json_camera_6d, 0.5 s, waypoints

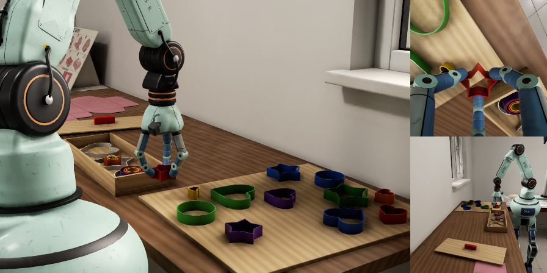R -94 72 1291, -1 97 26, -80 -16 58, 40, tips 0 -28 146, 24 13 147, -25 14 146. Base. Camera 1325, 0 -97 -26
{"arm": {"position": [-0.094, 0.072, 1.291], "rotation": [-0.602, 0.202, -0.772, -0.798, -0.161, 0.581], "gripper": 0.040, "thumb": [0.000, -0.028, 0.146], "index": [0.024, 0.013, 0.147], "middle": [-0.025, 0.014, 0.146]}, "base": [0.000, 0.000, 0.000]}

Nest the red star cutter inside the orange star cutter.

{"arm": {"position": [-0.199, 0.017, 1.432], "rotation": [-0.746, 0.158, -0.647, -0.666, -0.195, 0.720], "gripper": 0.026, "thumb": [0.000, -0.024, 0.145], "index": [0.017, 0.011, 0.145], "middle": [-0.017, 0.010, 0.144]}, "base": [0.000, 0.000, 0.000]}
